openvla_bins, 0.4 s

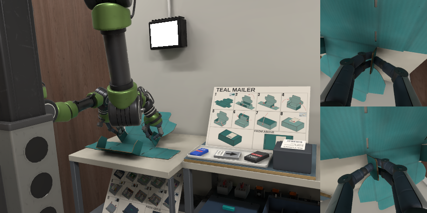R -33 150 1343, 0 78 62, -90 -27 34, 0, tips 0 -8 144, 12 7 146, -12 6 146. L -217 143 1451, 50 80 33, -75 22 62, 0, tips 0 6 144, 12 -7 146, -12 -8 146. Base. Camera 418, -6 -99 -16

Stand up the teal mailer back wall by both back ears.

118 130 128 146 128 116 0 128 127 128 128 128 128 128 127 127 118 129 127 146 129 117 0 128 128 128 128 128 128 128 128 128 128 128 128
